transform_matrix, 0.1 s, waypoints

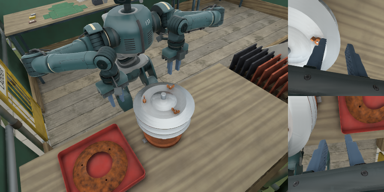R 411 -289 317, 0 0 -100, 9 -100 0, 33. L 404 13 331, 1 -1 -100, -5 100 -2, 36. Base. Camera 871 -412 829, -60 33 -73, 54 84 -7
right matrix: 0.996 0.095 -0.002 0.411 0.095 -0.996 0.000 -0.289 -0.002 0.000 -1.000 0.317; gripper: 0.033
left matrix: -0.999 -0.045 0.011 0.404 -0.046 0.999 -0.015 0.013 -0.011 -0.015 -1.000 0.331; gripper: 0.036
base: 0.000 0.000 0.000

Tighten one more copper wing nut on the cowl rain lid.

right matrix: 0.999 0.051 0.007 0.472 0.051 -0.999 0.001 -0.213 0.007 0.000 -1.000 0.317
left matrix: -0.944 -0.330 0.004 0.338 -0.330 0.944 -0.009 0.094 -0.001 -0.010 -1.000 0.334; gripper: 0.050
